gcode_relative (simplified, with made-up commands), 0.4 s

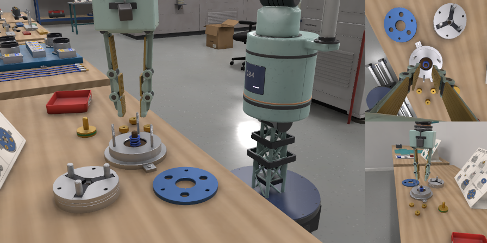R 828 426 973, 0 0 -100, 86 -51 0, 36. Camera 1084 1135 1231, -44 -82 -37, -88 48 -1

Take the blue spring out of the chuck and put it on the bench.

G91 G1 X-1.2 Y0.0 Z-39.3
